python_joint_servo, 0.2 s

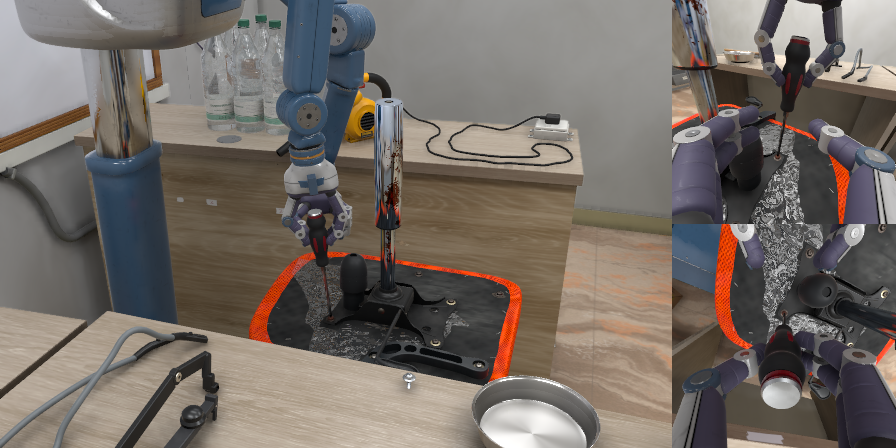R joints 110 -14 115 151 -14 -164, 419 -158 822, 8 6 -99, 89 45 10, 25, tips 0 -24 145, 12 18 146, -12 18 146. L joints 65 -12 81 127 -88 -107, 391 -69 791, 40 -91 -13, -91 -41 0, 50, tips 0 34 145, 12 -33 147, -12 -33 147. Torso joints 839. Camera 831 -1193 1364, -31 85 -42, 94 34 -2
right.servo_j([1.919, -0.251, 2.006, 2.629, -0.239, -2.859])
right.gripper.move(0.025)
right.move_thumb(0.000, -0.024, 0.145)
right.move_index(0.012, 0.018, 0.146)
right.move_middle(-0.012, 0.018, 0.146)
left.servo_j([1.134, -0.208, 1.420, 2.216, -1.537, -1.866])
left.gripper.move(0.050)
left.move_thumb(0.000, 0.034, 0.145)
left.move_index(0.012, -0.033, 0.147)
left.move_middle(-0.012, -0.033, 0.147)
torso.move(0.839)

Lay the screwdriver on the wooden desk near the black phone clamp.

right.servo_j([1.929, -0.255, 2.019, 2.632, -0.249, -2.818])
right.gripper.move(0.010)
right.move_thumb(0.000, -0.001, 0.135)
right.move_index(0.012, -0.001, 0.139)
right.move_middle(-0.012, 0.000, 0.139)
left.servo_j([1.135, -0.208, 1.420, 2.216, -1.538, -1.866])
